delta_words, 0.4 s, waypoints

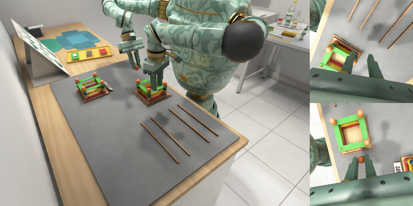R -97 417 797, 21 93 -31, -82 -1 -57, 17. L -1 417 631, 0 100 1, -56 0 -83, 32. Base. Camera 550, -1 63 78, 100 2 0

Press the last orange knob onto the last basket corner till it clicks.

R right 75 down 21 away 1 ccw 22 tipright 1 close 9 L right 16 down 4 near 17 cw 1 B500500500
